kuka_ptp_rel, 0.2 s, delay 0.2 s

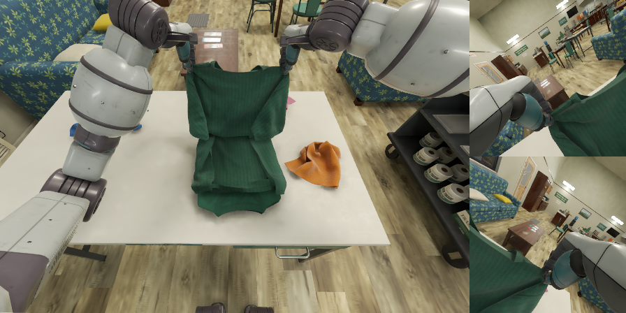R joints 105 53 -79 114 41 -67 63, 792 -170 1086, 26 3 -97, 96 8 26, 0, tips 21 48 154, 30 65 155, 6 60 155. L joints 67 26 -25 113 23 -91 28, 796 149 1090, 26 -3 -97, -96 9 -26, 0, tips 21 -50 154, 30 -68 156, 6 -57 152. Torso joints 471. Base. Head 0 55. Camera 193 0 1421, 57 0 -82, 0 -100 0

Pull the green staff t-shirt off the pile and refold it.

R: PTP_REL {A1 -0.68, A2 -2.09, A3 -0.29, A4 -4.07, A5 1.05, A6 0.63, A7 -1.61}
L: PTP_REL {A1 0.55, A2 -0.82, A3 -0.50, A4 -3.93, A5 -0.11, A6 1.27, A7 -0.70}
